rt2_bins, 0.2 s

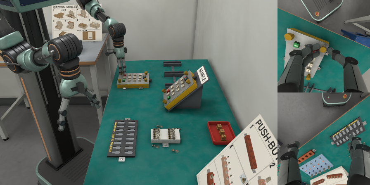R 477 -203 202, 0 0 -100, 0 100 0, 126, tips 0 -75 146, 12 74 147, -12 74 147. L 182 329 57, 0 0 -100, -81 59 0, 19, tips 0 19 146, 12 -18 146, -12 -18 147. Base. Camera 1031 -570 679, -53 66 -54, 79 61 -4

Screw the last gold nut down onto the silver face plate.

0 128 128 128 128 128 128 0 128 128 128 128 128 128 128 128 128 128 127 128 128 128 214 217 128 128 128 128 128 128 128 128 128 128 128 128
